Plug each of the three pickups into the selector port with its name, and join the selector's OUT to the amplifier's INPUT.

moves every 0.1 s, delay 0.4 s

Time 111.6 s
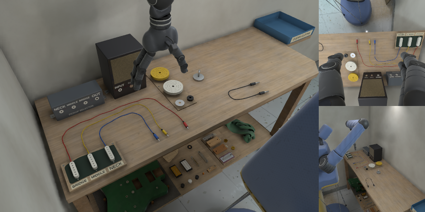C545 R503622406500600500409501457152t500408677i515590678m485590678e599513454

R500499499
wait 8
R500501498500498500500t500501500i500499500m500499500
R499509498501490500500t500509500i500491500m500491500
R498518498501481501500t500512500i500488500m500488500
R497525498501471501500t500511499i500489499m500489499
R497528498501463501500t500508499i500490499m500490499e494503498
R497528498501458502500t500506500i500489500m500489500e495501497
R497525498501457503500t500506500i500488500m500488500e497501498
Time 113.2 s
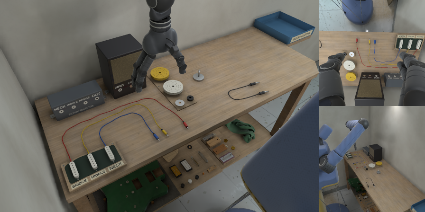C545 R503625406500600501414501449147t500414677i515584679m485584679e599513454

R498524498501457503500t500506500i500488500m500488500e497502499
R498523499501457502500t500507500i500488500m500488500e497502500
R498522499500456502500t500508500i500488500m500488500e497503501
R498521499500456502500t500509500i500488500m500488500e498503501
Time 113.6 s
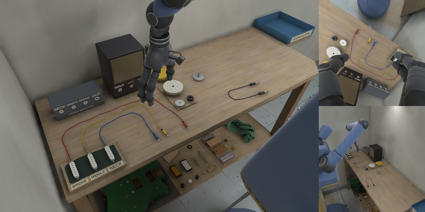C545 R502637405498600502454500411122t500425677i515570678m485570678e596514453

R498520499500457503500t500509500i500488497m500488497e498503500
R498520499499457502500t500509500i500488491m500488491e497503500
R498521499499457502500t500510500i500487485m500487485e495503499
R498521499499456502500t500510500i500488486m500488486e493504498
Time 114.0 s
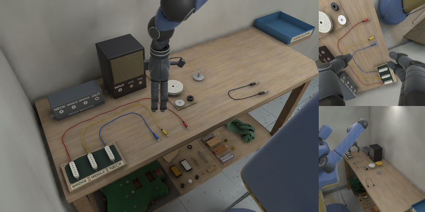C545 R501646405496600500508500400101t500433677i515556678m485556678e594514452

R498522498499456502500t500511495i500489491m500489491e490504495
R497522498499457501500t500512489i500490496m500490496e488505493
R497523499498457501500t500512485i500494499m500494499e485505490
R497524499498456501500t500512487i500495500m500495500
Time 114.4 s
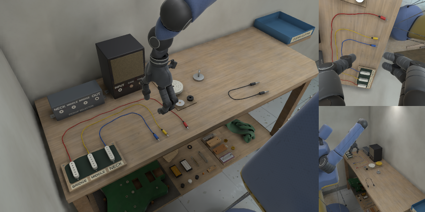C545 R500656405495600495571500430068t500446677i515537666m485537666e592515451

R497525499499457501500t500509492i500496500m500496500
R497527498499459500500t500507497e479519496
R497526499499464500500t500505500i500498500m500498500e481530509
R498526499499470500500t500505500e484534516
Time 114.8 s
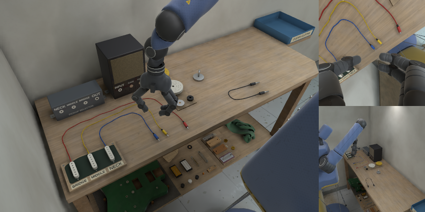C545 R499667405499599490599500486042t500462664i515527660m485527660e587516447

R498524499499481500500e487533516
R499521498500491500500t500506498i500497499m500497499e490531516
R500512498t500501500i500499500m500499500e495521512
R501504498t500503499i500496499m500496499
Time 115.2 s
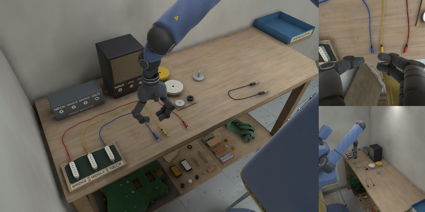C545 R497678405506599489591500542029t500471659i515523660m485523660e579523444

Rt500500501i500501500m500501500
hold
hold
R500499500500499500500
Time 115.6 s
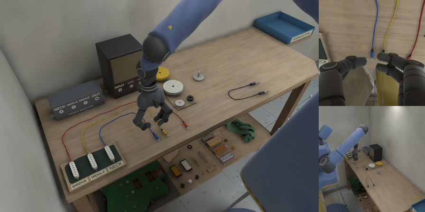C545 R497685405507599489585500553023t500476658i515522660m485522660e574535450

R501499500
R503498501500500500500 B500501501
R505498503500501500500 B500503503
R507499506 B500505505
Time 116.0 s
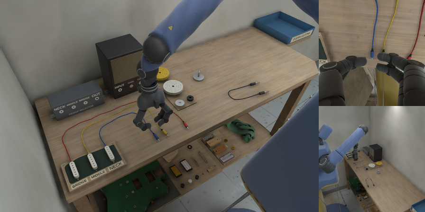C545 R497686404507599489585500553024t500476659i515522660m485522660e574535450

R509500508500502500500 B501506507
R511499509 B501507508
R514499511500502500500 B501508510
R516499512500502500500 B500510511
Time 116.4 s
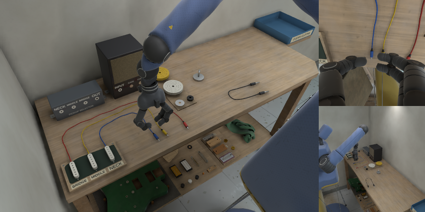C545 R497685405507599489584500554024t500476659i515522660m485522660e574535451

R518499514500503500500 B501512512
R520499515501503500500 B501513514
R520499518501503500500 B501513515
R522499519500503499500e519496515 B501514516
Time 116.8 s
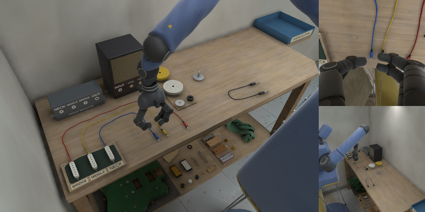C545 R497686405507599489584500554024t500476659i515522660m485522660e573534453

R524499520500504499500e521495517 B501515517
R525499520500504500500e522496518 B501516518
R526499520500504500500 B501517518
R526499522500504499500 B501517518
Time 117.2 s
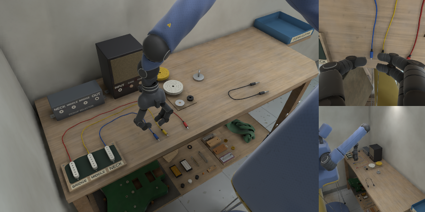C545 R497686405507599489585500553024t500476659i515522660m485522660e570533456

R526500522500503499500 B501517519
R527499522501503500500 B501517519
R527499521501504500500 B501517519
R527499521500504499500e525497517 B501517519
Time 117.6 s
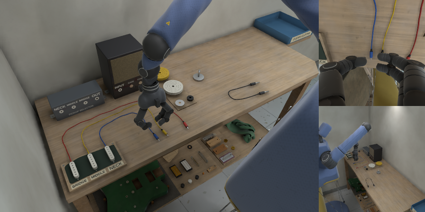C545 R498685405506599489585501553024t500476659i515522660m485522660e567531458

R526500521500504499500e524497516 B501517519
R525499520500504500500e524497516 B501516518
R524499519500504500500 B501516517
R522499519500503500500 B501515516
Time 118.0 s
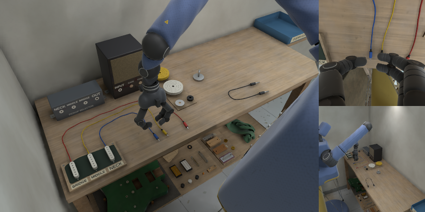C545 R498685406506599489585500553024t500476659i515522660m485522660e564530461

R521499518501503499500 B501514516
R520499516501503499500 B501513515
R518499514 B501512513
R516499513500502500500 B501511512
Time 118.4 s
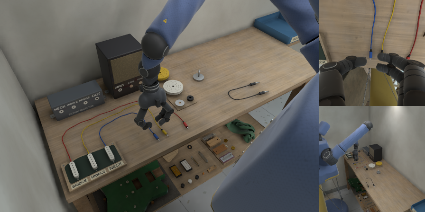C545 R498685405506599488585501553024t500476659i515522660m485522660e561528462

R514499511500502500500e515498508 B501509511
R513499509500502500500 B501508509
R511499507 B501507507
R508499506500501499500 B500505506
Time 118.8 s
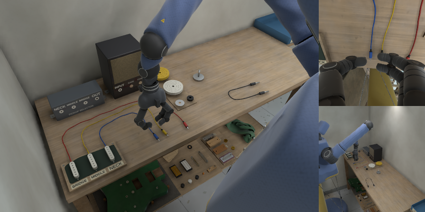C545 R498686406507599489585500553024t500476659i515522660m485522660e559527463

R505499504501501499500 B500503504
R503499501501501500500 B500502502
hold
R500499499
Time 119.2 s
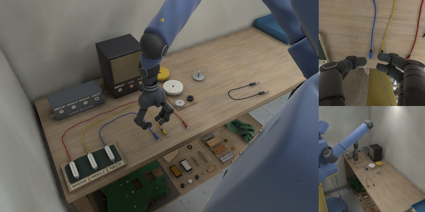C545 R498686405507599489585501553024t500476659i515522660m485522660e558526464

hold
hold
hold
R500506500e500516511
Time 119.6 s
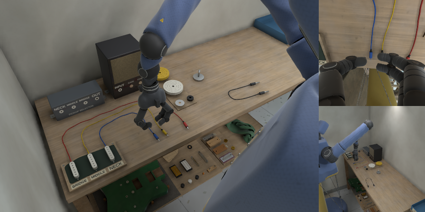C545 R498686405507599489585500553024t500476659i515522660m485522660e557526463

R500514501e499530520
R500521501500499500500e495531518
R499523501e491524509
R500522499e491520506
R500518498e495524511
R500512498e500525514
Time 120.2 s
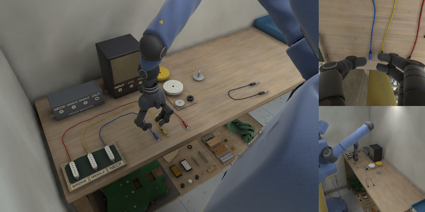C545 R498688406507599489585500553024t500476659i515522660m485522660e557532467

R500509499e501522512
R501504499500500500500e502514508
Re501505503
hold
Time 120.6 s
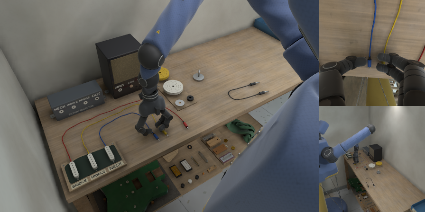C545 R498697407507599489584500554024t500476659i515522660m485522660e553541471

hold
R500499499
hold
hold
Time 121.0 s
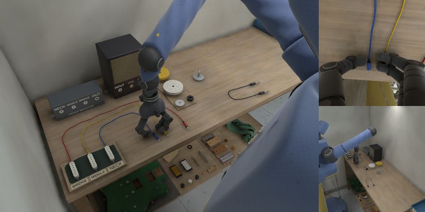C545 R498700407507599489584500554024t500476659i515522660m485522660e554547474

R500498498
hold
hold
hold
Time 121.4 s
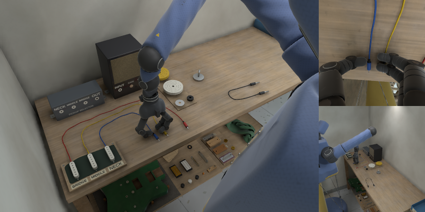C545 R498700407507599489584500554024t500476659i515522660m485522660e554547474

R500499497t500505500i500495500m500496500
R500499496
Rt500505500m500496500
Rt500503500i500495500m500496500
Rt500503500i500495500m500496500
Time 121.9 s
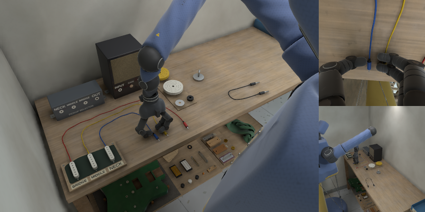C545 R498700406507599489584500554024t500476659i515522660m485522660e554547474

Rt500503500i500495500m500496500
Rt500504500i500495500m500496500
Rt500504500i500495500m500496500
Rt500504500i500495501m500496501
